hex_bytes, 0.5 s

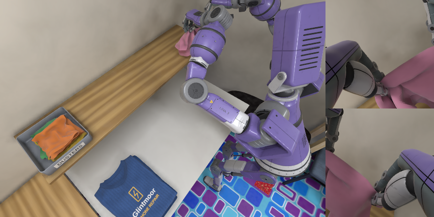R 230 482 887, -40 91 13, -78 -41 47, 0, tips 15 38 125, 22 51 126, 5 51 126, -13 47 121. L 135 483 794, -18 91 37, 56 41 -72, 0, tips 15 -40 126, 22 -52 126, 5 -51 126, -13 -47 122. Base. Camera 1826, 0 83 56, 100 0 0

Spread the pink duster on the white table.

A8D72B7778017E37F7FFF8008008008008008008008008008008008006489EF6A37F57DF808FFF800800800800800800800800800800800800800800800
